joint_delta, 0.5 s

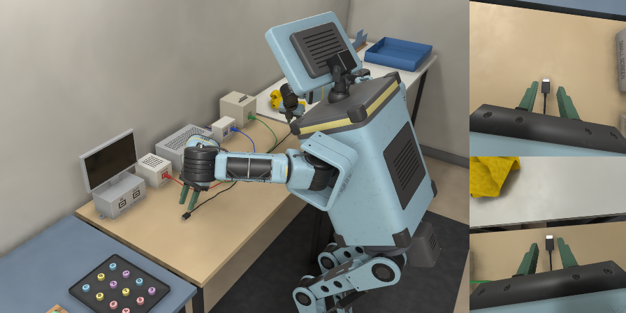R joints 105 63 -88 106 59 -98 -54, 495 -441 57, 6 -46 -89, -99 -13 0, 38. L joints 130 43 -121 105 75 -88 -36, 508 332 57, 7 47 -88, 99 -16 -1, 38. Torso joints 383. Base. Camera -364 1282 1076, 48 -69 -54, -82 -57 0

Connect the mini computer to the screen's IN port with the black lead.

R459464498443498507580500 L444476504444503513567500 B500500500
